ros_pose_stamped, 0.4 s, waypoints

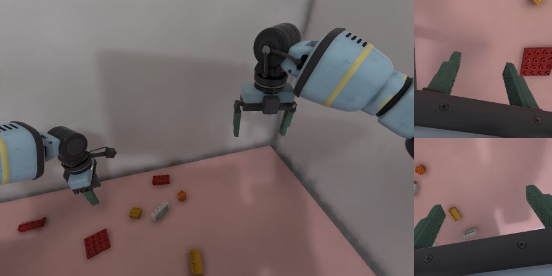R 588 -153 314, -1 0 -100, 0 -100 0, 110. L 575 336 92, 0 0 -100, -96 -27 0, 58. Base. Camera 174 -3 634, 77 -3 -63, -3 -100 0
right_pose: {position: {x: 0.5881, y: -0.1534, z: 0.3145}, orientation: {x: 1.000, y: 0.000, z: -0.003, w: 0.001}}
right_gripper: {position: 0.1100}
left_pose: {position: {x: 0.5748, y: 0.3359, z: 0.0922}, orientation: {x: -0.797, y: 0.603, z: -0.002, w: 0.001}}
left_gripper: {position: 0.0576}
base: {forward: 0.0000, left: 0.0000, turn_left: 0.000}

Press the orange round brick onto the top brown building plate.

right_pose: {position: {x: 0.5880, y: -0.1534, z: 0.3145}, orientation: {x: 1.000, y: 0.000, z: -0.002, w: 0.000}}
left_pose: {position: {x: 0.5934, y: 0.1940, z: 0.0786}, orientation: {x: -0.876, y: 0.483, z: -0.003, w: -0.001}}
base: {forward: 0.0001, left: 0.0003, turn_left: 0.001}
